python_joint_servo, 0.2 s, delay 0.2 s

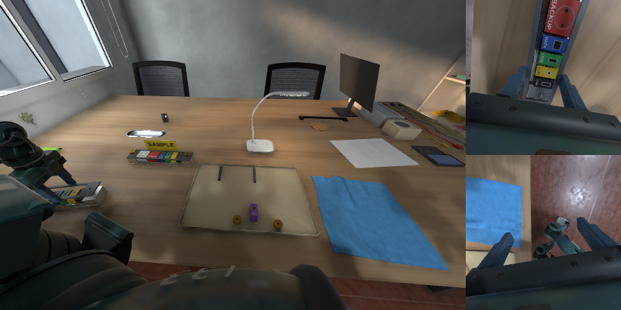R joints 133 85 -111 116 -77 107 -94, 340 -402 976, 0 1 -100, -81 -59 -1, 110. L joints 103 122 -101 96 -97 91 -85, 168 652 824, 1 0 -100, 86 52 1, 57. Torso joints 290. Base. Head 24 40. Camera 107 35 1228, 70 31 -64, 41 -91 0
right.servo_j([2.316, 1.491, -1.944, 2.023, -1.350, 1.871, -1.648])
right.gripper.move(0.110)
left.servo_j([1.801, 2.136, -1.755, 1.672, -1.692, 1.583, -1.481])
left.gripper.move(0.057)
torso.move(0.290)
base.move(0.000, 0.000, 0.000)
head.move(0.418, 0.700)

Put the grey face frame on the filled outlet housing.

left.servo_j([1.797, 2.125, -1.755, 1.641, -1.697, 1.567, -1.500])
left.gripper.move(0.048)
head.move(0.415, 0.700)
